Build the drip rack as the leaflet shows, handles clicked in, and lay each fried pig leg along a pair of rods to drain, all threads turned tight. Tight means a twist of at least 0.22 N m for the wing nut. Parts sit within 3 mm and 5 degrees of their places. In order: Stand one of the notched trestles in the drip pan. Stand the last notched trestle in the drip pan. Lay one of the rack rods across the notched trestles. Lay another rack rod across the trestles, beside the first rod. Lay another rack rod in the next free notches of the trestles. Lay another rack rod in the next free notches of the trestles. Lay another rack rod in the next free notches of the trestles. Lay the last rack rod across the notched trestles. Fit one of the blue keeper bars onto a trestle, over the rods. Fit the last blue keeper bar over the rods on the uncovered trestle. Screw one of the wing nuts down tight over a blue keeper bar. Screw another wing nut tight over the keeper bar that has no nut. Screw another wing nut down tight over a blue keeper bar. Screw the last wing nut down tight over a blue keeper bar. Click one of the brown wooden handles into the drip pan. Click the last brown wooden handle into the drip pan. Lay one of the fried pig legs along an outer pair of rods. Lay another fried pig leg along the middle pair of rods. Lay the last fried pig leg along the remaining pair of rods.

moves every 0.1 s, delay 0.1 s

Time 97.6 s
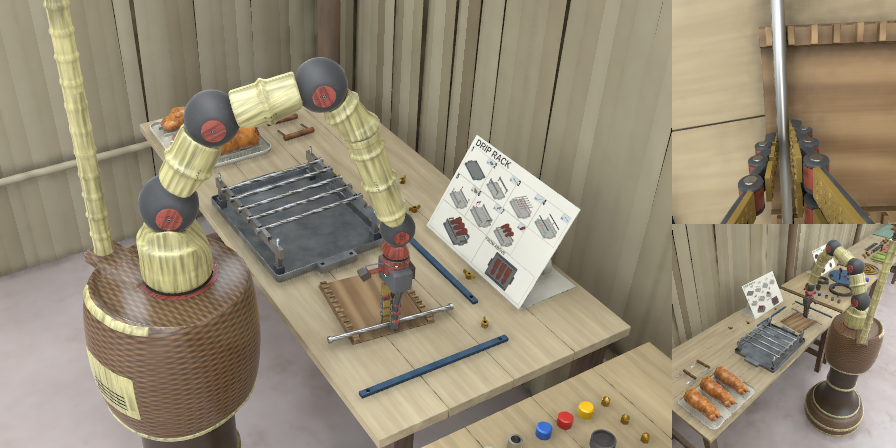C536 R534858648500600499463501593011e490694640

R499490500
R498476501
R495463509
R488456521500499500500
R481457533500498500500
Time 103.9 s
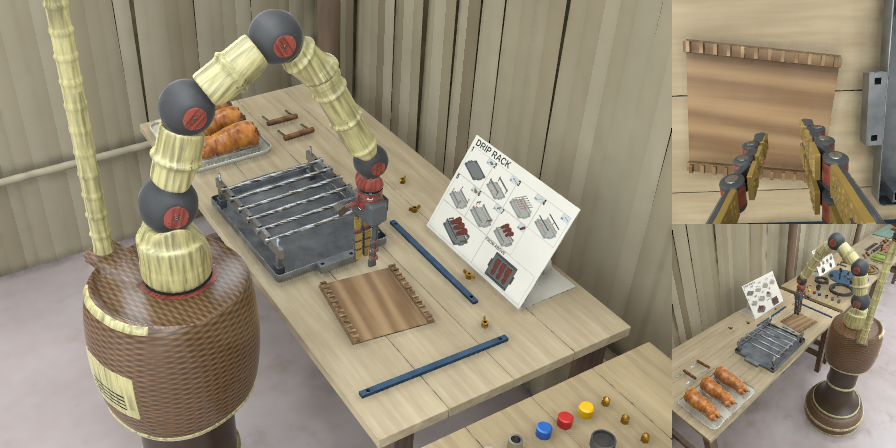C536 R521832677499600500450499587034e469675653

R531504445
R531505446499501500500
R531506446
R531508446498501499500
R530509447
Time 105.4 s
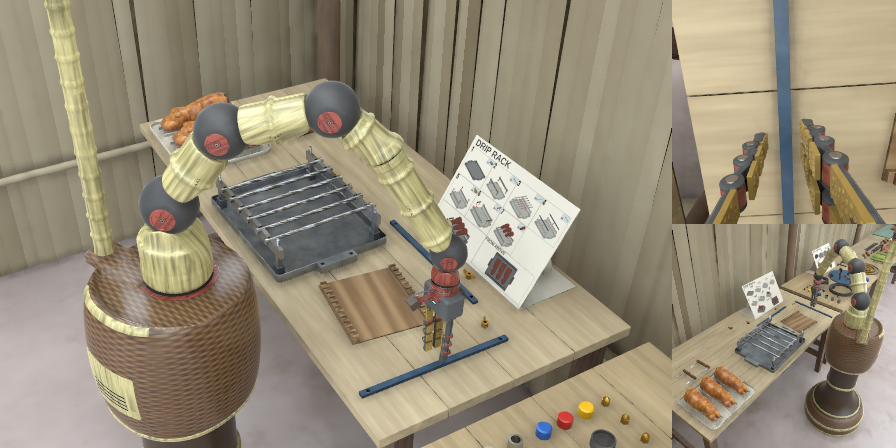C536 R559849614500600499453500588034e495697619

hold
hold
hold
R498498500
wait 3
R500511501500500500496
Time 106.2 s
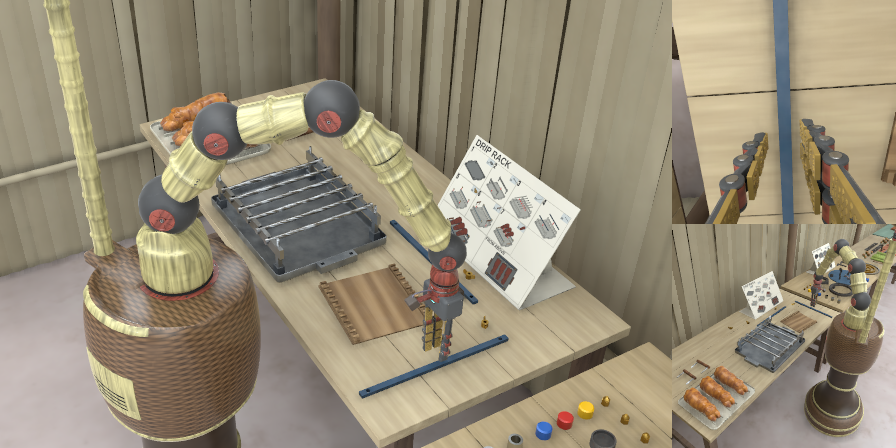C536 R559849615500600499453501588034e495697620

R501523501
R500526501
R500519500
R498510500
hold
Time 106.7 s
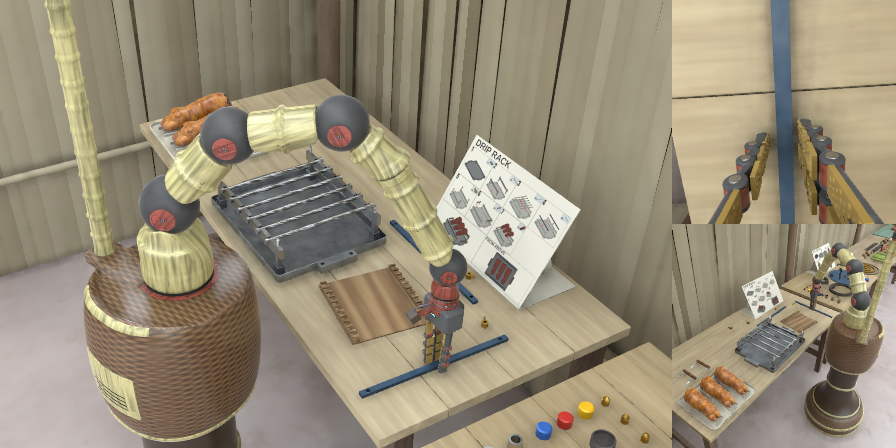C536 R559860615499600499453500588030e500704619

hold
hold
hold
hold
R499499500500500500478
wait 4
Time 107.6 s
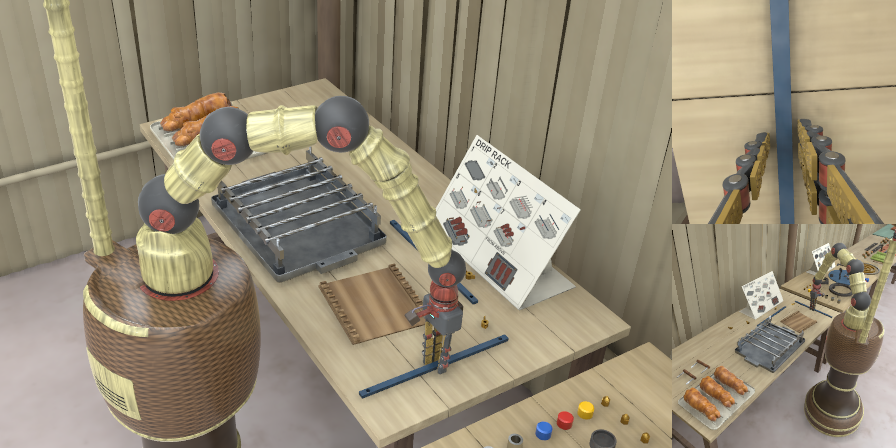C536 R559860615500600500453500588029e500705619

hold
hold
hold
hold
hold
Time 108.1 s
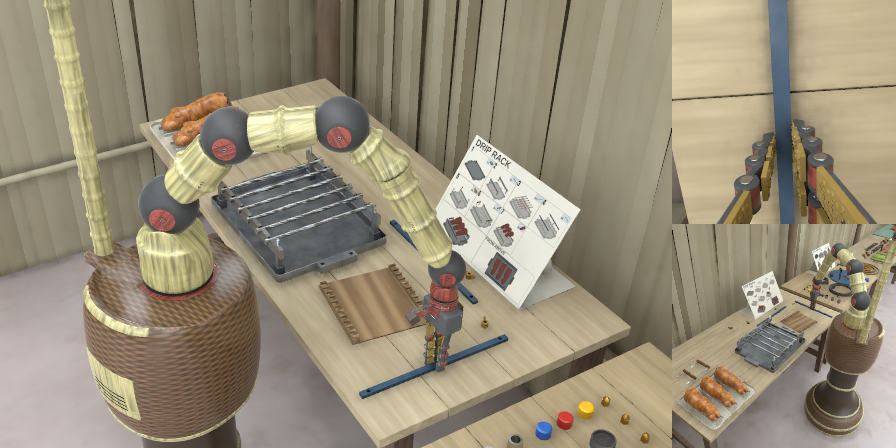C536 R559860615500600499453500588016e500705619

hold
hold
R498490500
R497475502
R491462512499502500500
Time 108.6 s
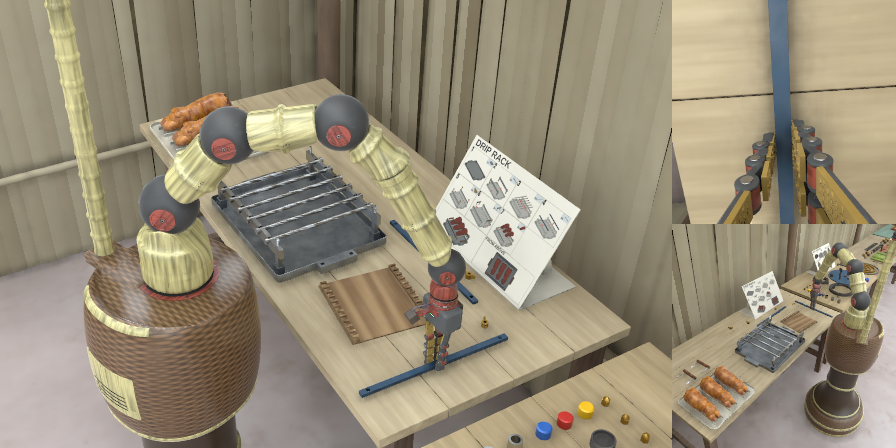C536 R559858615500600499453500588015e499704619

R481457526500506500500
R472460537500509500500
R467467543500512500500
R464474546500515501500
R463479547501517501500
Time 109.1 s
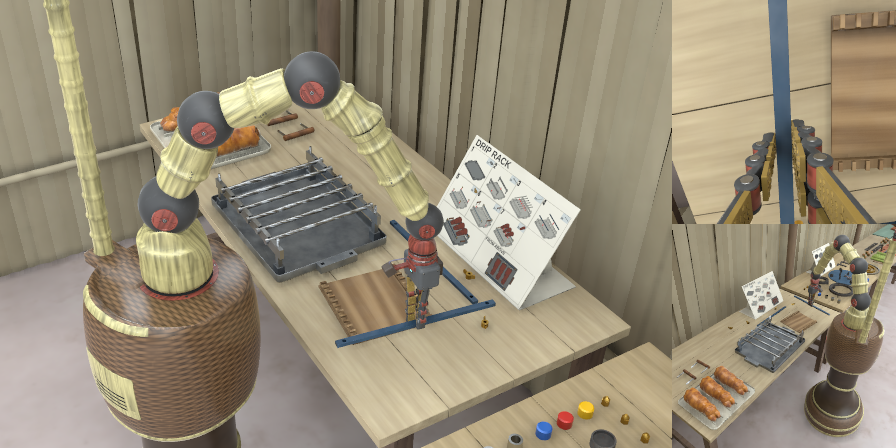C536 R546838632501600498468502595015e486686629

R463481548501518501500
R461483548501518501500
R460485549501518500500
R460487549501518500500
R459488549501518501500
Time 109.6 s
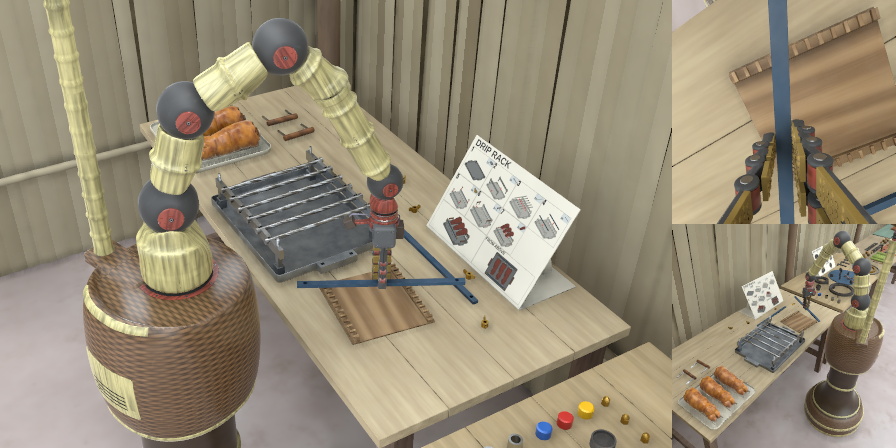C536 R525830658501600498502502600015e470675642

R459489548501518501500
R459490548501518501500
R458491548501517501500
R457492548501517501500
R457492547501518500500
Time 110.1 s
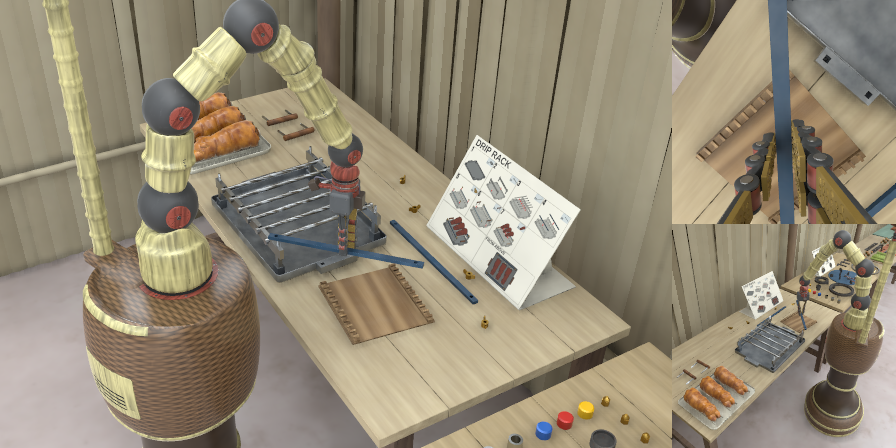C536 R502825684501600498535501594015e456669654

R457493547501518500500
R457494547501518501500
R456496546501518501500
R456496546501518501500
R456497546501517501500
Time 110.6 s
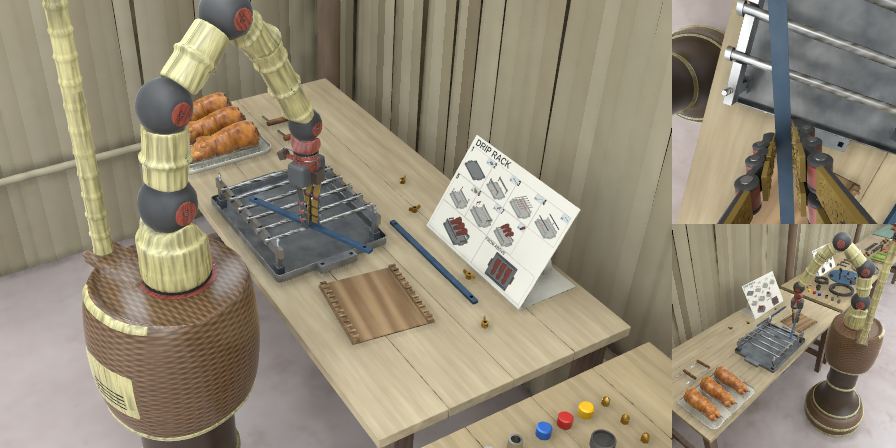C536 R478823709501600498565501576015e443667665

R456498546501517501500
R457499544501517501500
R458499542501515501500
R461501539501511501500
R466502533501507501500
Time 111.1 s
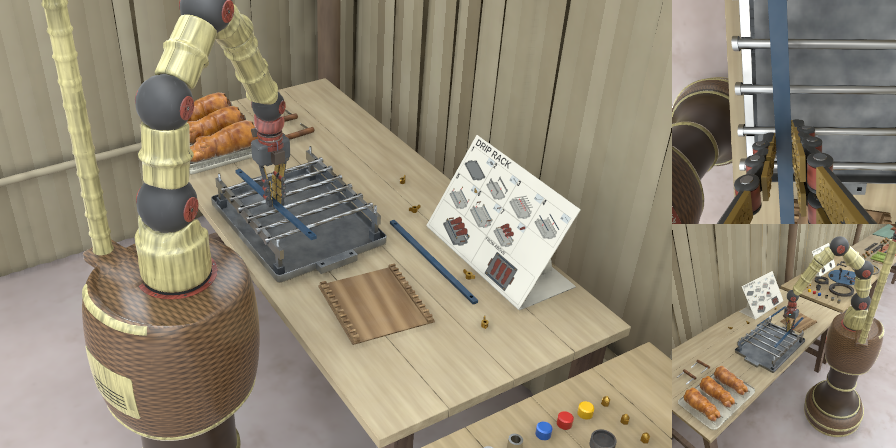C536 R455823733501600498584501554015e432669677

R473504526501504501500
R480506519
R488506511
hold
hold
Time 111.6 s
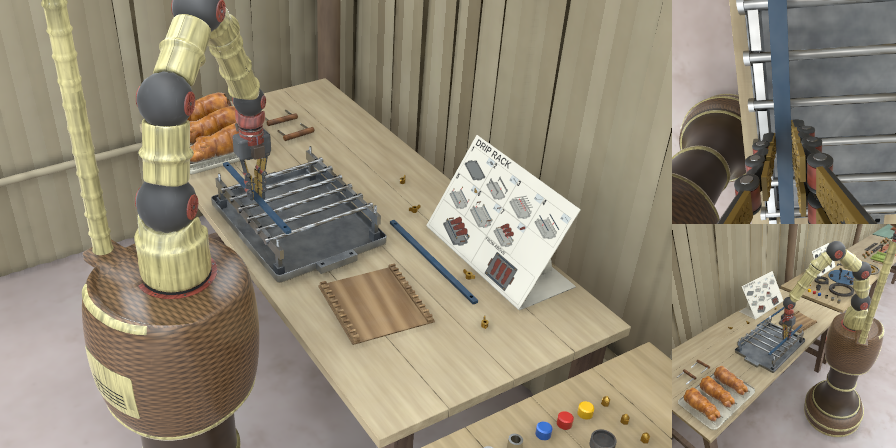C536 R443826744500600498587501549015e426673685

R500498499
hold
R496499497
R490500493501501501500
R486501490
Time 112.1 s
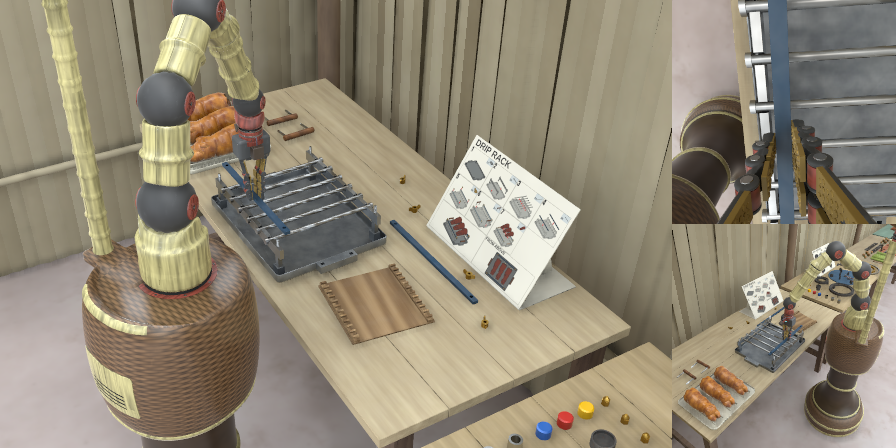C536 R442827744500600499587501549015e426673685

R488502491501500501500
R492503494501499501500
R497503496501498501500
R500501499500498500500
R501499499500499500500
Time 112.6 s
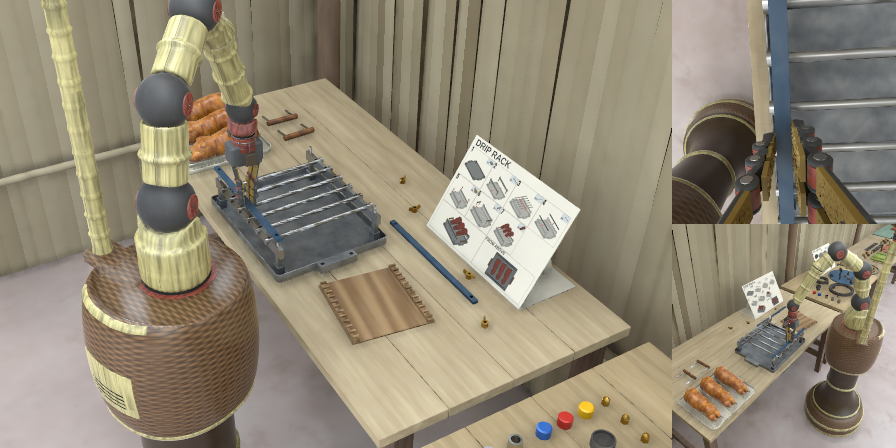C536 R437829741498600500586501550015e424673684

R500498499
hold
hold
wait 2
R501498498
hold
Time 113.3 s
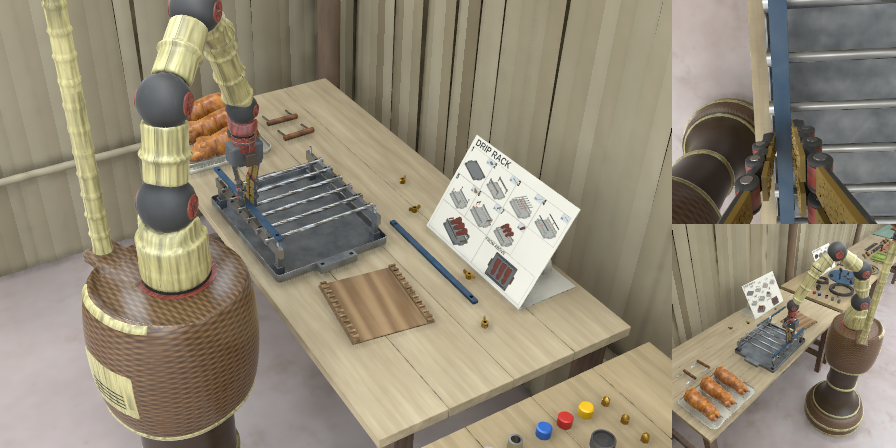C536 R437829741498600500586501551015e424673685

hold
hold
R500496498500501500500
R500495498500502500500
R500497498500501500500
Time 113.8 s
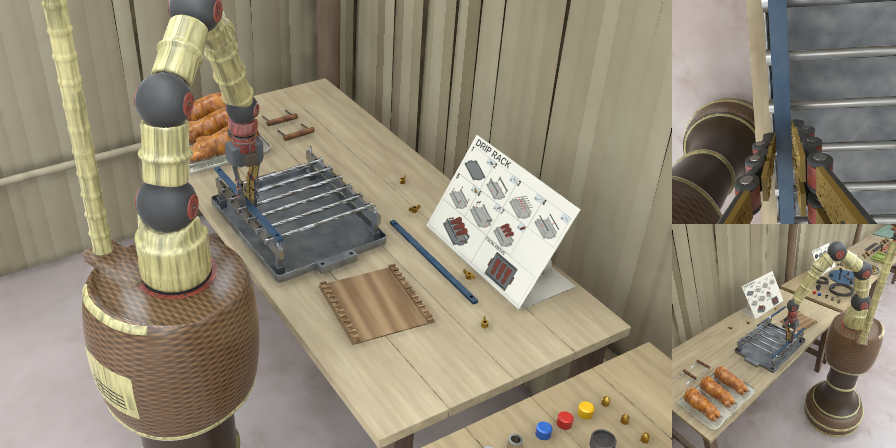C536 R438829740498600500587502550015e425673685

R500499498500498500500
R500500499
hold
Re503497507
hold
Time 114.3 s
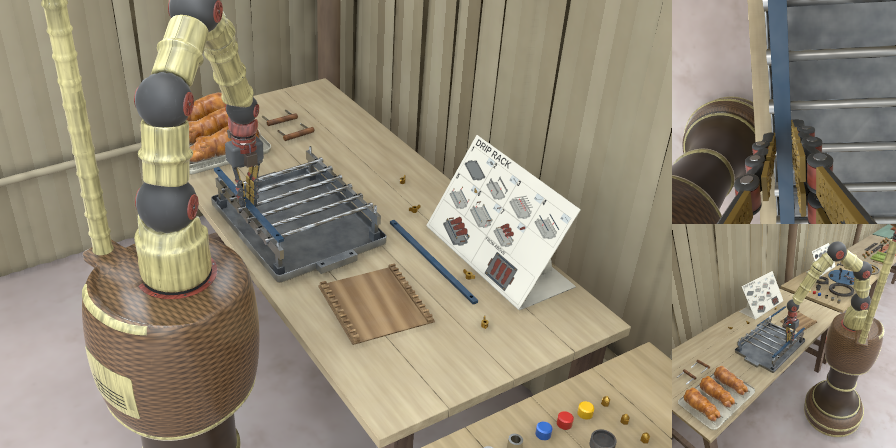C536 R438829740498600500586502551015e425673685

hold
R500500498
R500502498
R500503498
R500502499
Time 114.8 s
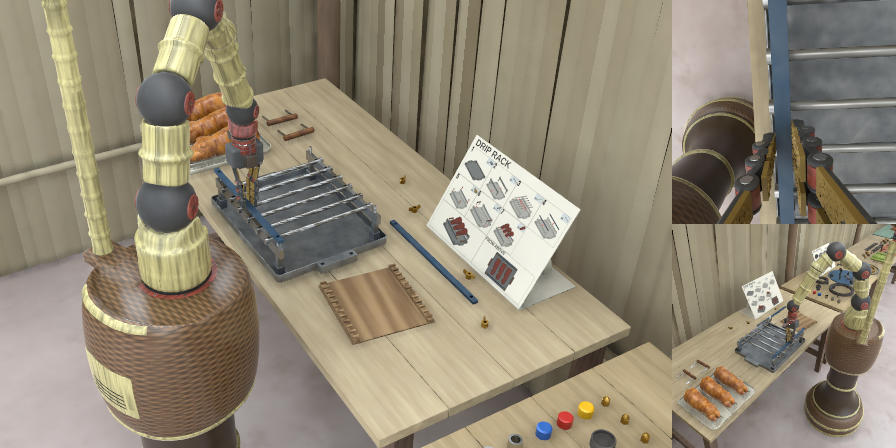C536 R438831740498600500586502551015e425673686

R500501499
hold
hold
hold
R501503499501500499500
R502508500
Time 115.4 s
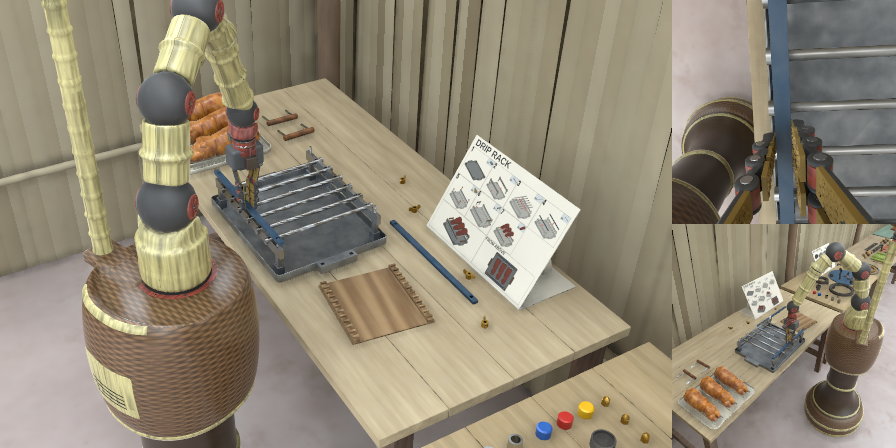C536 R437832740498600500586502551015e425674687

R501508499
R500505499
R499502498
hold
R499498498
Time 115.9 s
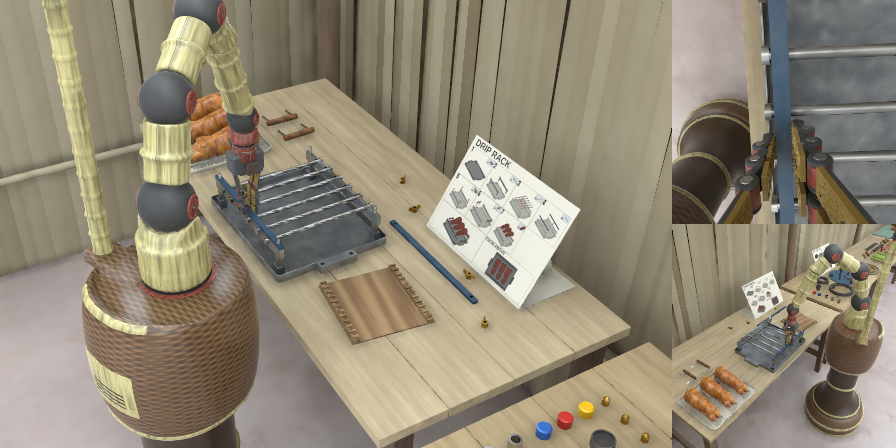C536 R438836741499600501586501551015e426676689

hold
hold
hold
R500499499500500500519
hold
hold
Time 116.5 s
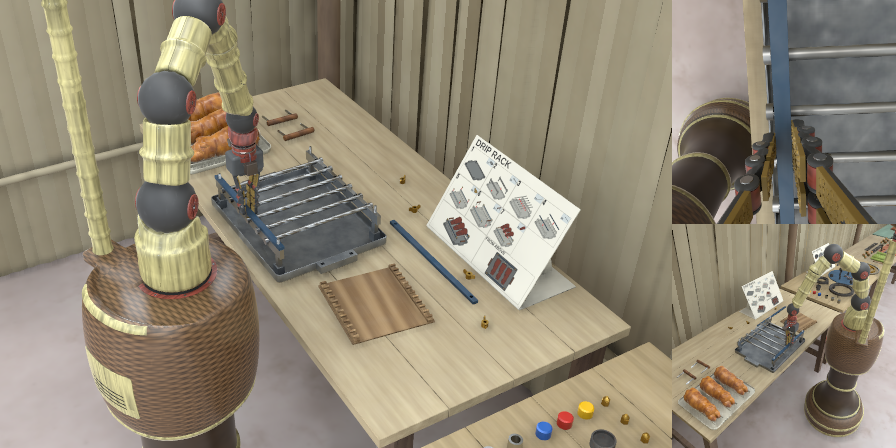C536 R438836740499600501586500551015e426676689

hold
hold
R500498498
R504492497
R510481496500499500500
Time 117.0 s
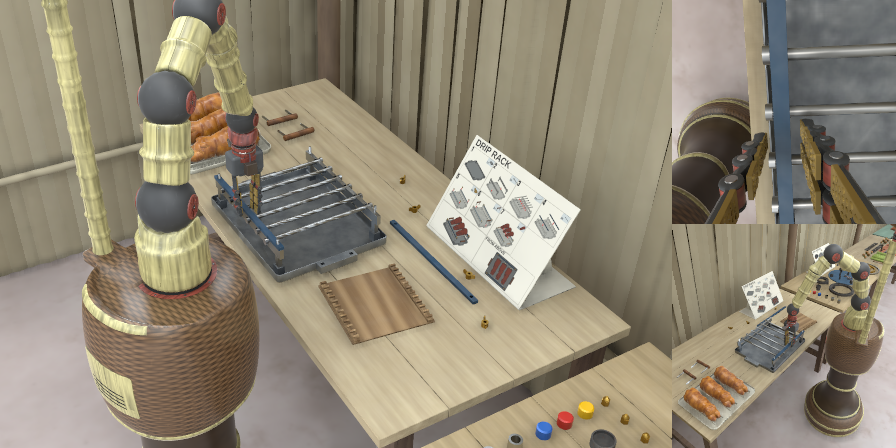C536 R438836740499600500586501551034e426676690

R524477494500493500500
R541483490500485500500
R548491489500478500500
R544495490500474500500
R538497491500472499500
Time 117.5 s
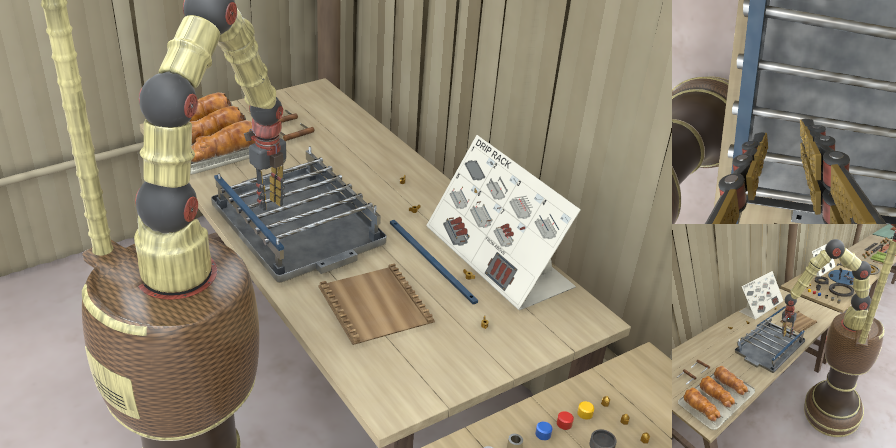C536 R456828737498600501570501571035e433672683

R535498491500472499500
R534498491500472499500
R535498491500472499500
R536499491500472499500
R535500491500472499500
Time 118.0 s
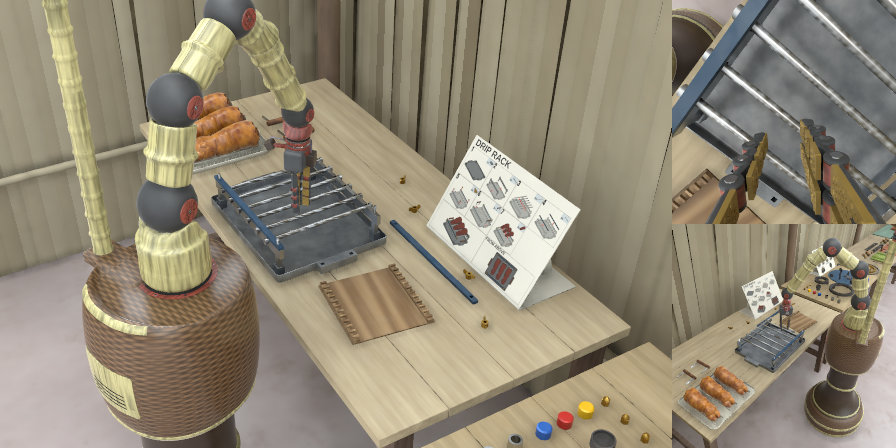C536 R476828733499600500524500597035e443674681

R535499492500471499500
R535499492500471499500
R535500492500472499500
R535501491500472499500
R535502491500472500500
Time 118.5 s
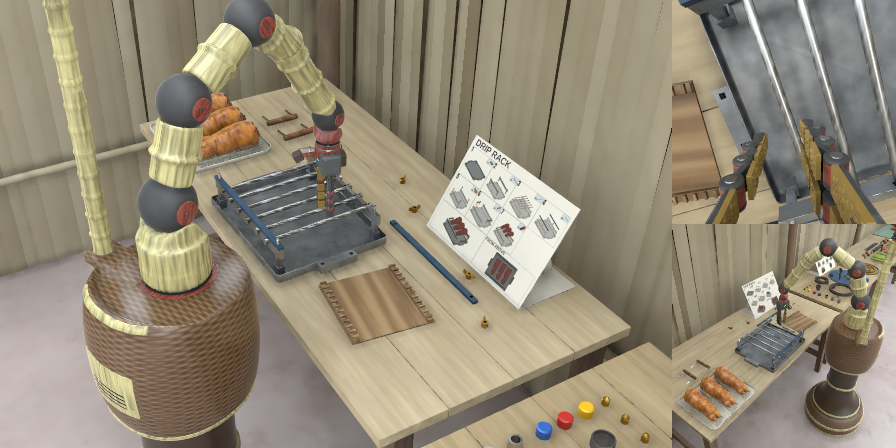C536 R495828729499600500471500596035e453677679

R535501491500472500500
R535501491500472499500
R535502491501472499500
R534502492501472499500
R534503491500472499500
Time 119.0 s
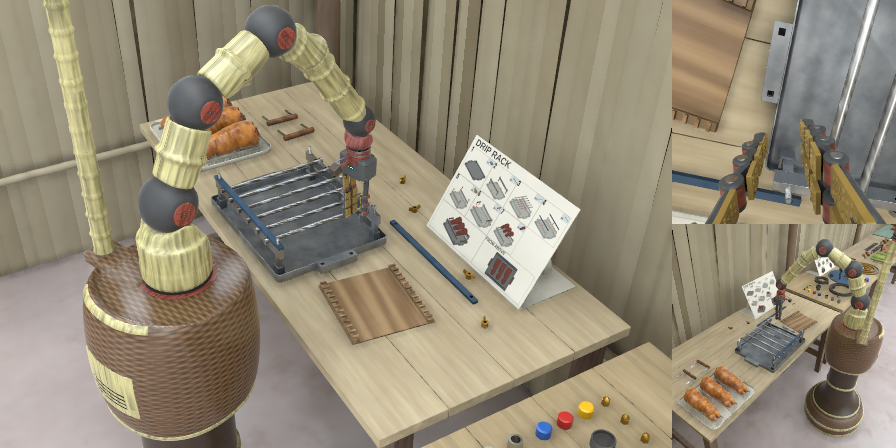C536 R515830726499600500426499567035e463682678

R534503491500472499500
R534504492501472500500
R534504492501472500500
R534505491500472499500
R534506492500472499500
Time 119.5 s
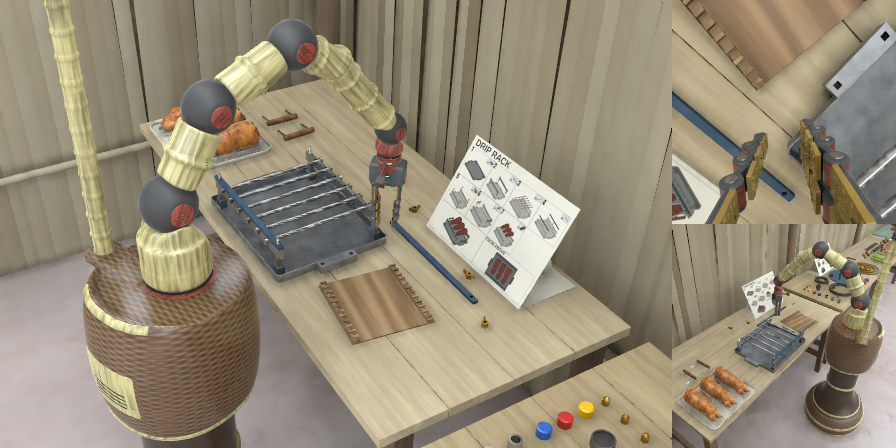C536 R534833722499600500402499520035e474689676

R533507493500472499500
R534508492501472499500
R534510492501472499500
R535513492500475499500
R534518492500480499500
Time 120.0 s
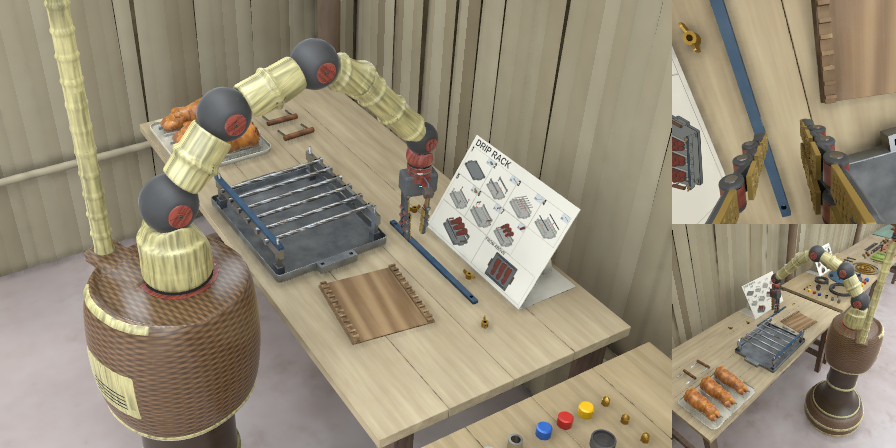C536 R554839718499600500405499468035e486700675

R528521493500486499500
R517520496500493499500
R506514498500497499500
R500505499
hold
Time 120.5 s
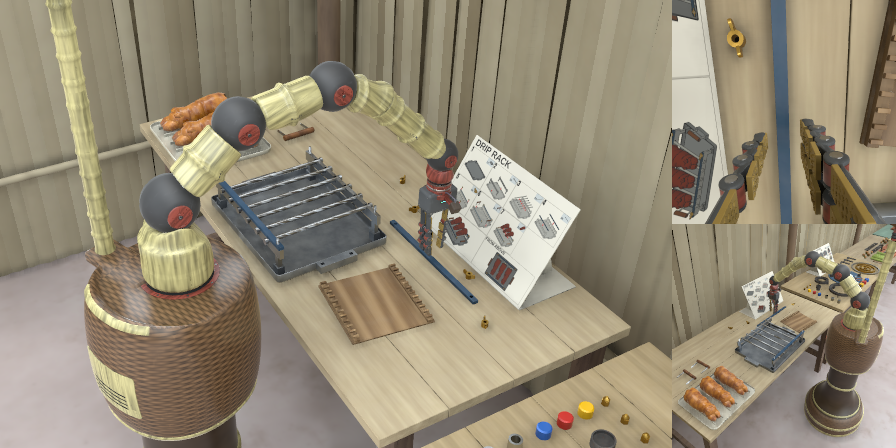C536 R565849716499600500413499451034e495713675

hold
hold
hold
hold
R498498501
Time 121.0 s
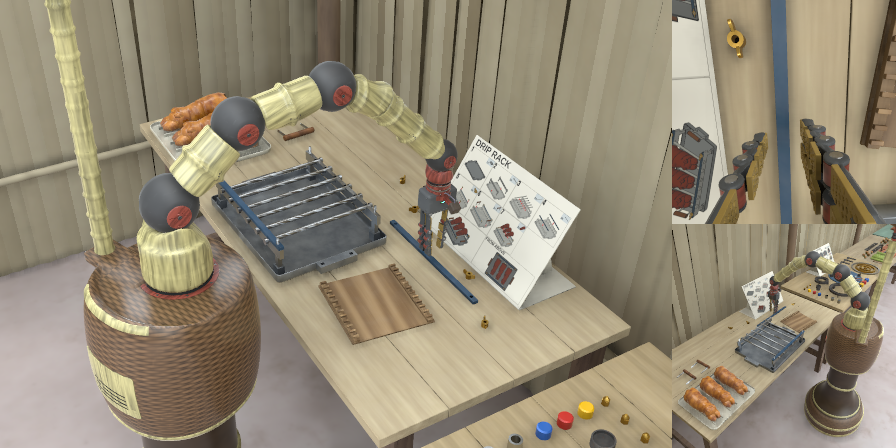C536 R565849716499600500413499451035e495713675

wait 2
R498498500
hold
R499500500500500500496
R499510501
R499521502500500499500
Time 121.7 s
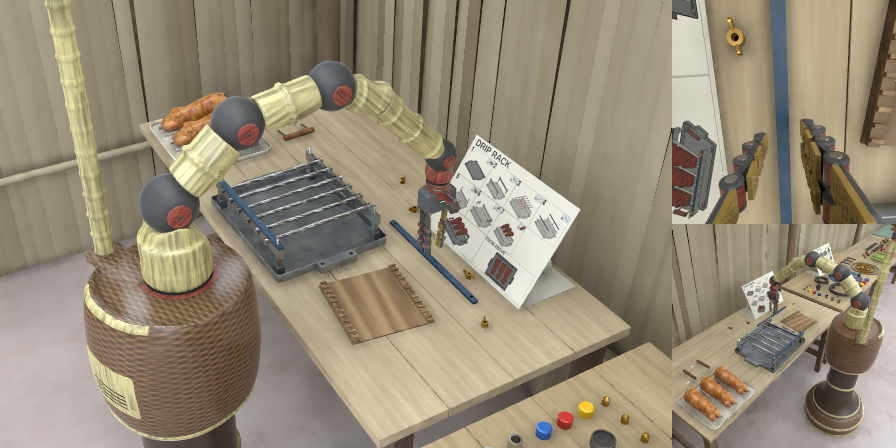C536 R565849716499600500413499451035e495713675

R499525501
R500519500
R499510499
hold
hold
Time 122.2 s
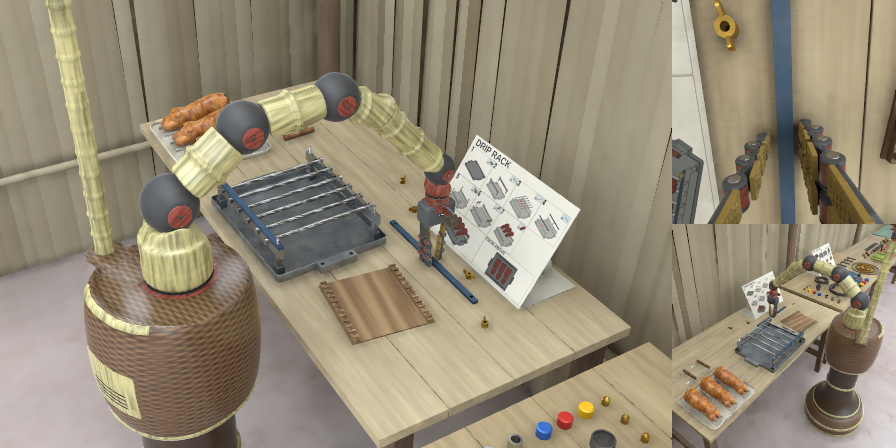C536 R565860717500600500413500451030e497720677

R498499500
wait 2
R498499500500500500490
R498499500500500500490
R498499500499500500490
hold
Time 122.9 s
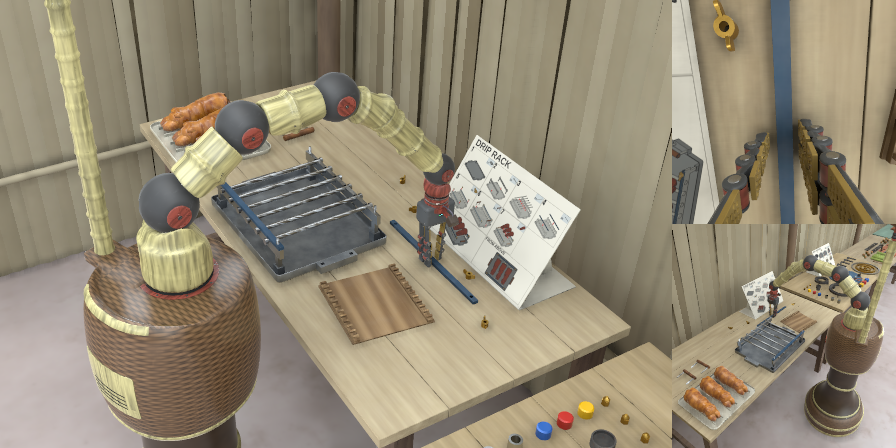C536 R565859717500600500413500451030e497720677

R498499500500500500480
hold
hold
hold
hold
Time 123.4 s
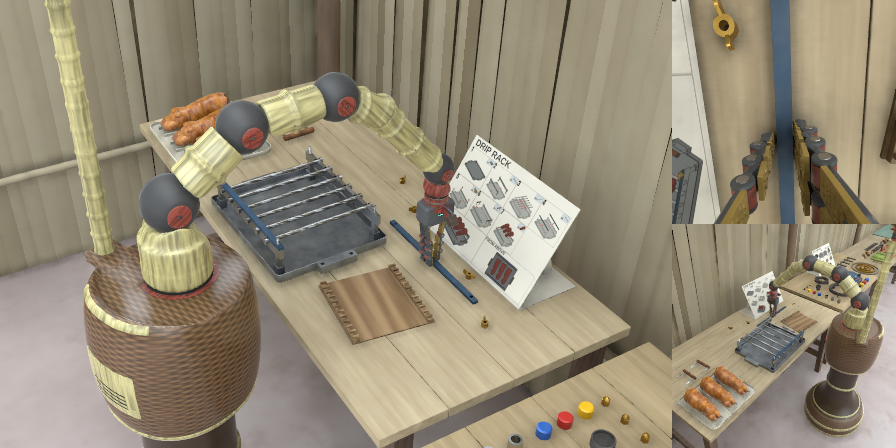C536 R565860717500600500413500451019e497720677

hold
hold
hold
hold
hold
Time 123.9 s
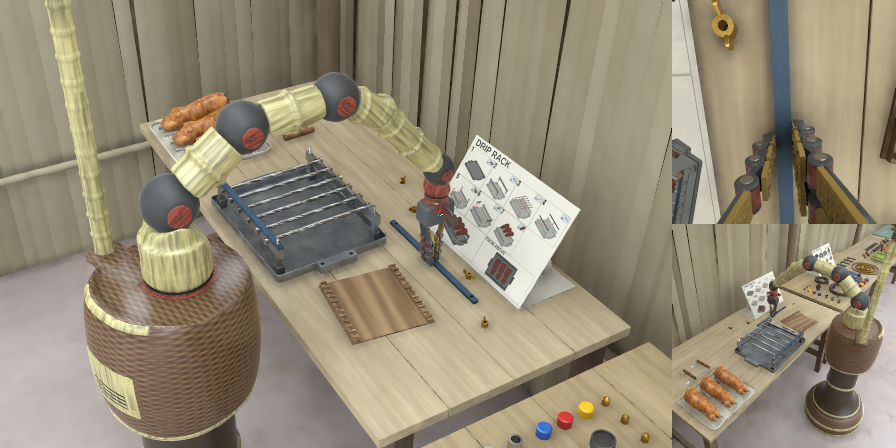C536 R565860717500600500413500451016e497720677

R498490500
R497474501
R492458508
R481448517
R470449527
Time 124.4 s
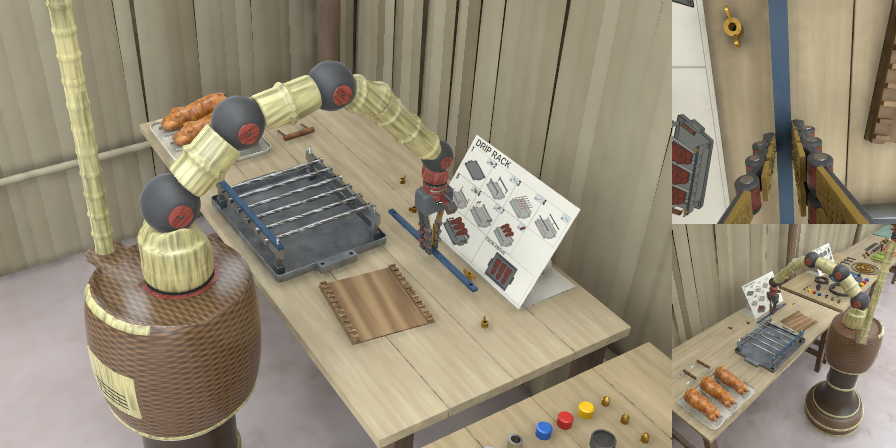C536 R562848719501600500413501451015e494713677

R463457535
R458466539500500500500
R456472541
R454476542
R452481543
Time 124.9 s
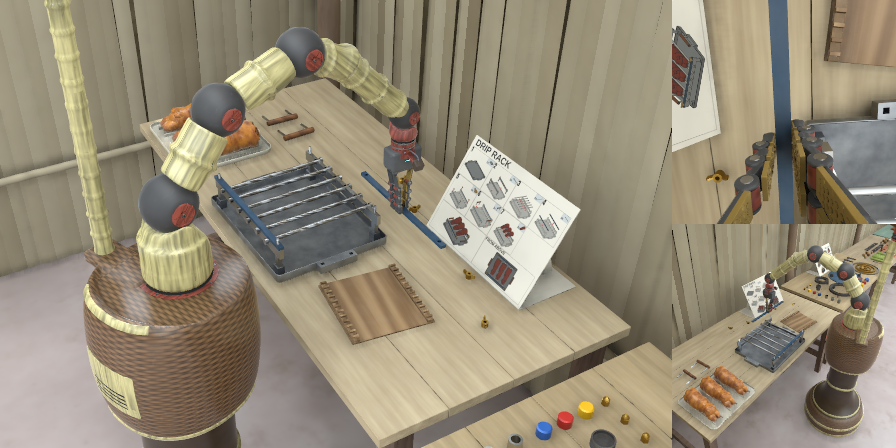C536 R541829738502600500412501452015e478696683

R452484543
R452487543
R453490543
R454494542
R457497538501499500500
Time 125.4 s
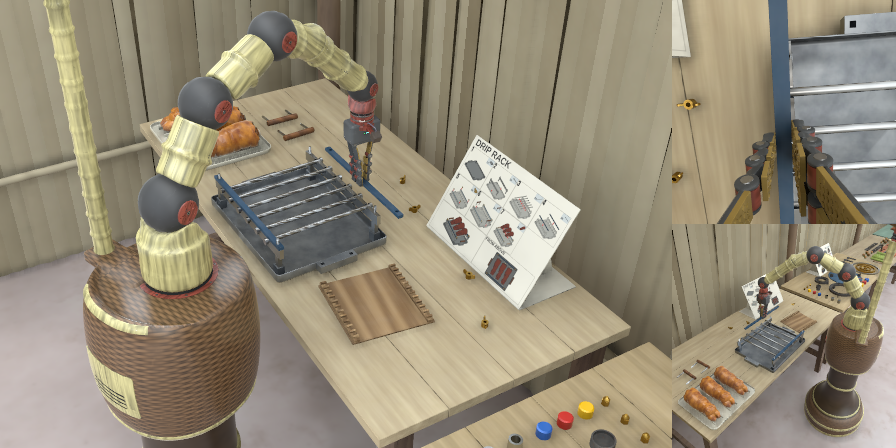C536 R514823762502600499413501452015e463692693

R463500533
R472503525
R481506517
R489507509
hold
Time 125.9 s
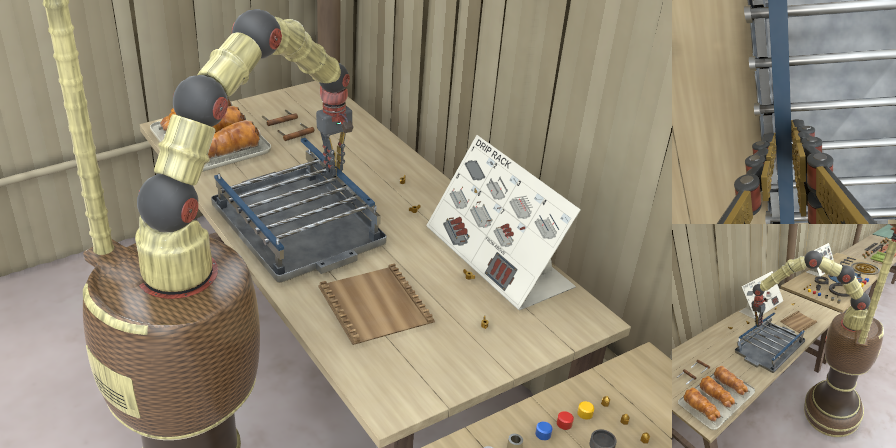C536 R498825777502600500413501451015e454694702

R499498499
hold
hold
hold
hold
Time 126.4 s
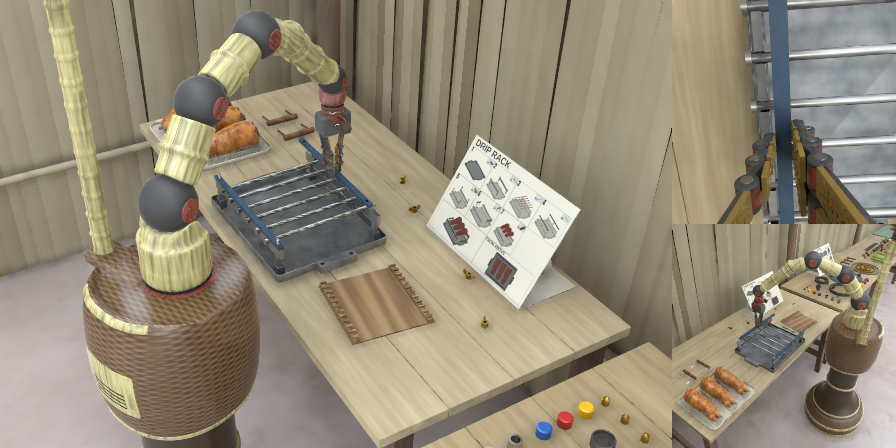C536 R497826777502600500413501451015e454695703

R502497498
hold
hold
hold
R505499502
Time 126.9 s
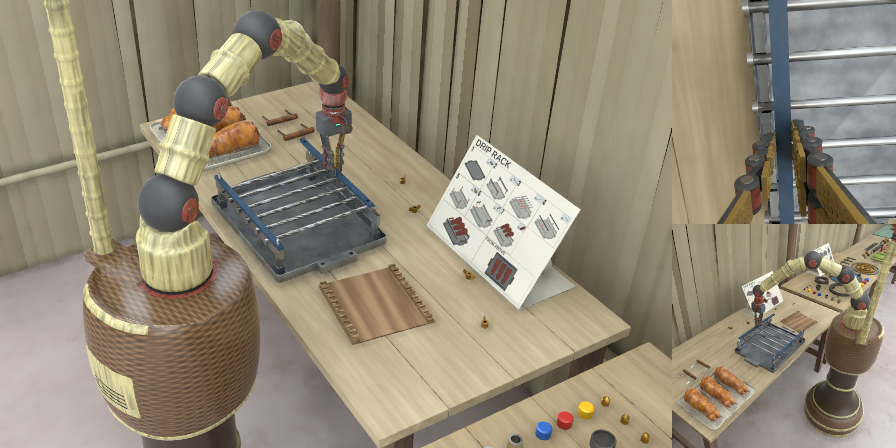C536 R498826777502600500413501451015e454695703

R511500505
R512502505500501501500
R509504502
R505503500500499500500
R501501499501497500500
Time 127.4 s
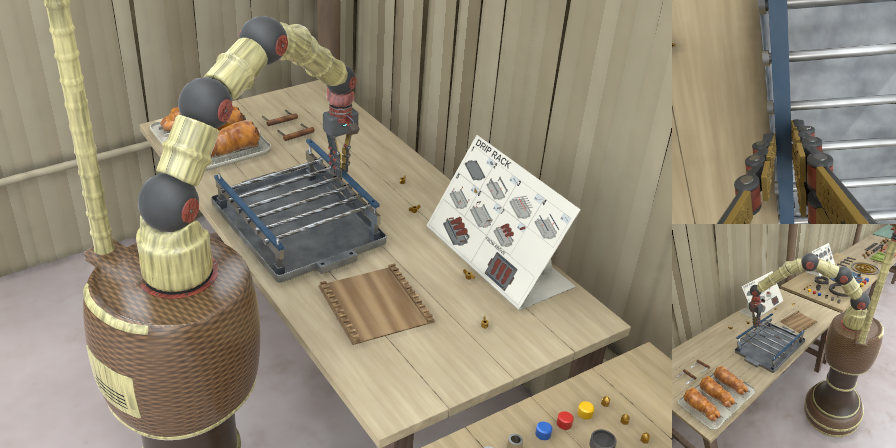C536 R502828780500600500413500451015e457699705

hold
hold
hold
hold
R500500499
R500502499
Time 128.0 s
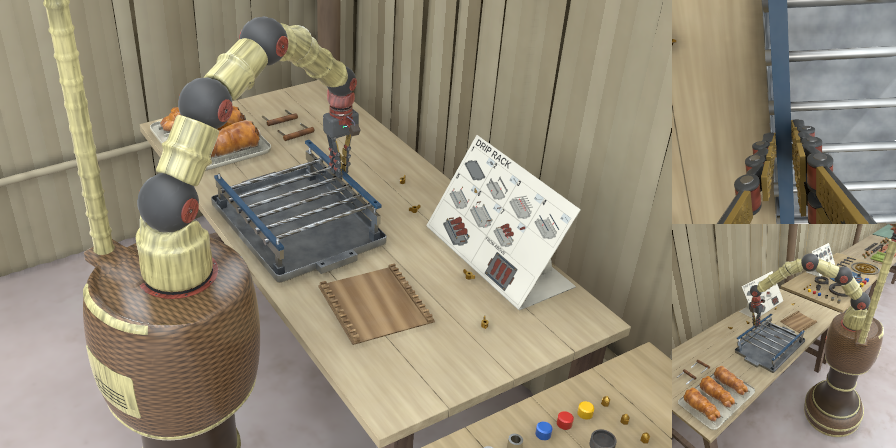C536 R502829780500600500414501449015e457700705

R500503498
R500503498
hold
hold
hold
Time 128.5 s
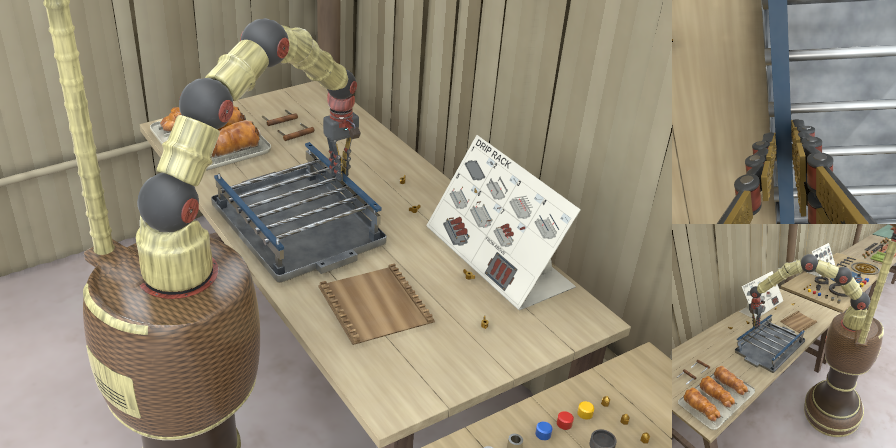C536 R502831780500600500414501449015e458701706

hold
hold
R499503498501500498500
R498509498502500496500
R498509498
R500504498
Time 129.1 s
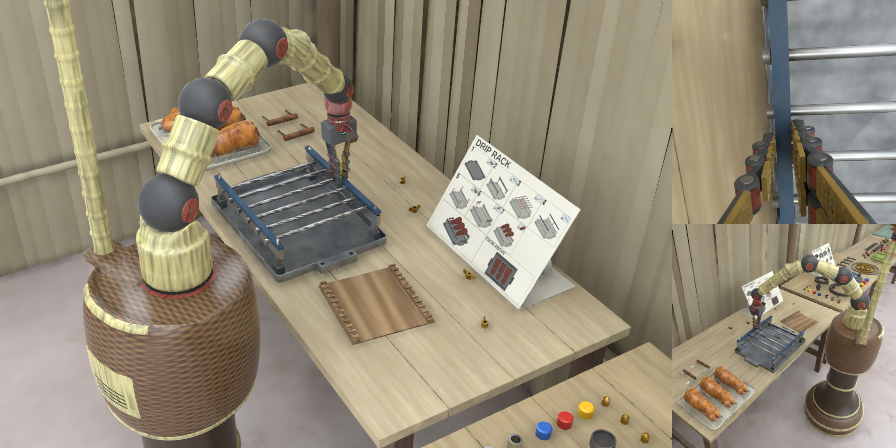C536 R502834780504600502414504449015e457701706

R501501499
R502499499
hold
hold
Re504504507
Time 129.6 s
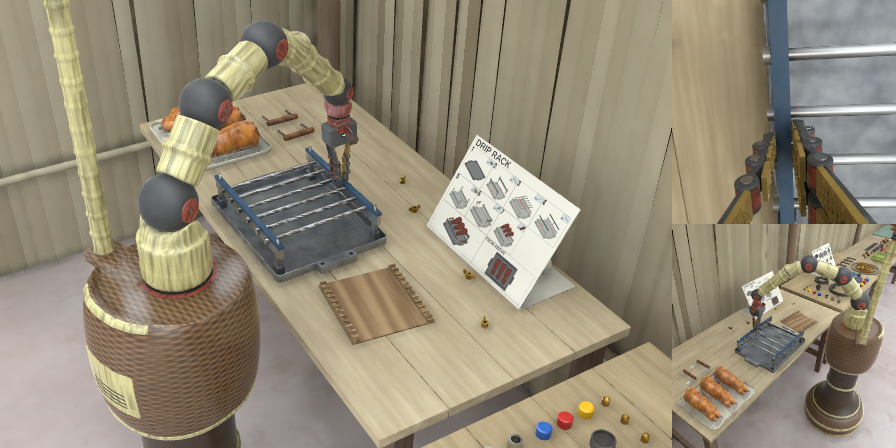C536 R502835780504600502414504449015e457702706

hold
R500498499
R500499499500500500519
hold
hold
hold
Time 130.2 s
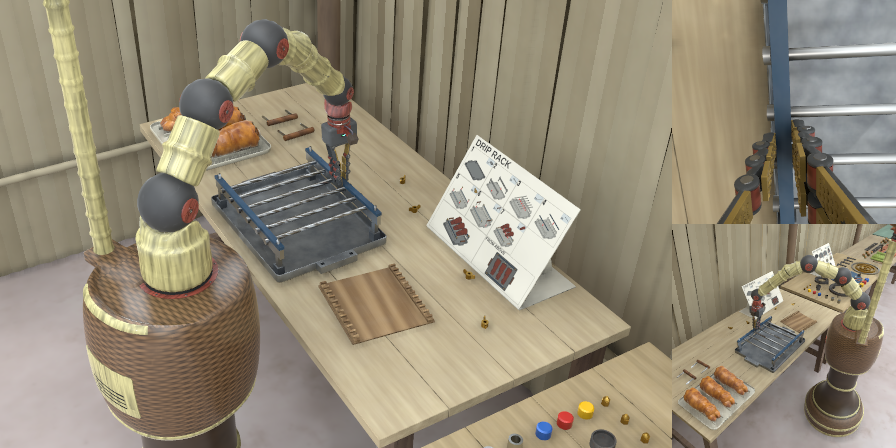C536 R502835780504600502414504449015e457702707

hold
hold
R501495498
R506485498500498500500
R513475498500495500500
